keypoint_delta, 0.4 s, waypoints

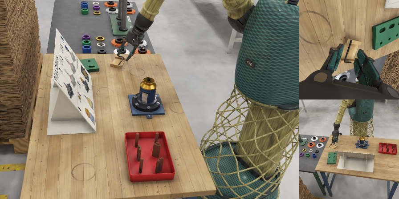R -53 834 1551, -39 92 8, -89 -40 21, 41. Camera 906, 6 58 81, 100 -10 0

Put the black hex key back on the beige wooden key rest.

R493481498518503496515511497
